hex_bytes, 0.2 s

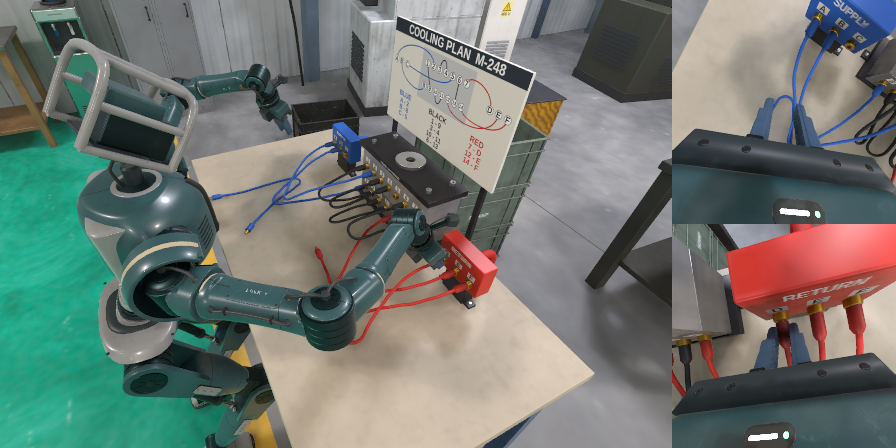R 262 706 650, 50 83 24, 44 0 -90, 16. L -166 597 1146, 27 92 30, 71 1 -70, 28. Base. Camera 808, 0 67 75, 100 -1 0

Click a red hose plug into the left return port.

81F7FD813800800800FF0800800800800800800BDD800800800
